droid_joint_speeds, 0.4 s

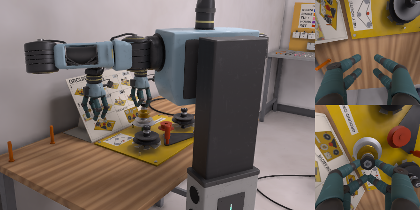R joints 84 3 -98 73 87 -81 -120, 472 55 145, -1 0 -100, -98 -18 1, 25, tips 19 -20 130, 19 21 131, -19 6 126, -19 -5 126. L joints 90 85 -103 133 -99 81 -108, 342 301 166, 0 0 -100, -92 -39 0, 28, tips 19 22 131, 19 -22 131, -19 -22 131, -19 21 131. Torso joints 778. Base. Camera -892 616 608, 86 -41 -30, -42 -91 2

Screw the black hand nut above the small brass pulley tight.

[0.00, 0.01, 0.01, -0.11, 0.01, 0.00, 2.02, 0.91, 0.000, -0.016, 0.008, 0.000, 0.023, 0.016, 0.000, 0.021, 0.013, 0.000, -0.022, 0.014, 0.00, 0.00, 0.00, 0.00, 0.01, 0.01, 0.00, 0.75, 0.000, 0.000, 0.000, 0.000, 0.000, 0.000, 0.000, 0.000, 0.000, 0.000, 0.000, 0.000, -0.002, 0.000, 0.000, 0.000]
